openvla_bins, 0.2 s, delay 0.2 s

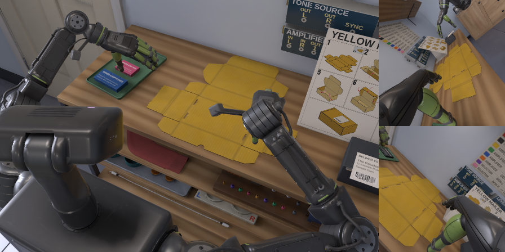R 182 -16 997, 12 47 88, 25 -87 43, 96, tips 15 -12 123, 21 106 124, 4 106 125, -13 107 122, -28 104 102. L -164 -184 1203, 34 52 79, -92 1 39, 96, tips 15 12 123, 21 -106 124, 4 -106 125, -13 -107 122, -28 -104 102. Base. Camera 1704, -6 -64 -76

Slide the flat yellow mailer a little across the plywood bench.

132 136 125 119 132 134 255 128 128 128 128 128 128 128 128 128 128 128 128 128 128 128 128 128 128 128 128 128 255 128 128 128 128 128 128 128 128 128 128 128 128 128 128 128 128 128 128
